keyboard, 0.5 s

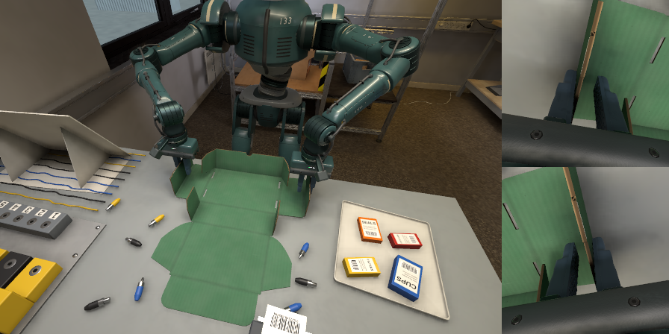R -219 532 564, 0 100 -1, -98 1 21, 17. L 167 532 483, -2 100 -1, -98 -2 19, 21. Base. Camera 581, 0 68 74, 100 0 0

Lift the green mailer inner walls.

R> d2 r31 s1 x17 L> a2 r30 w1 x21
